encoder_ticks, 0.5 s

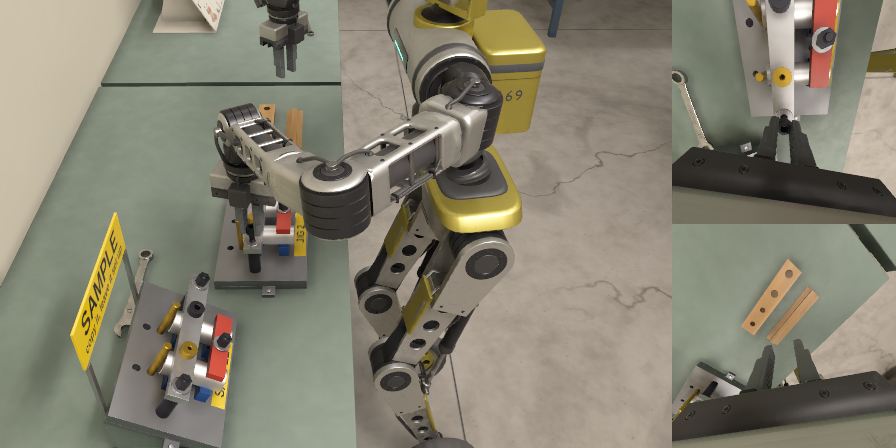R joints 70 88 -68 133 -89 93 89, 300 -330 172, 0 0 -100, -69 -72 0, 28. L joints 94 45 -101 114 89 -81 138, 394 159 127, 0 0 -100, -93 36 0, 16. Torso joints 437. Base. Camera 355 1099 924, -9 -76 -65, -99 12 0
2848,3045,1280,3559,1035,3102,3058,28,3114,2558,896,3349,3058,1125,3624,16,437,0,0,2048

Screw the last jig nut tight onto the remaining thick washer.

2848,3045,1280,3559,1035,3102,3058,28,3096,2554,888,3346,3039,1139,3628,0,437,0,0,2048
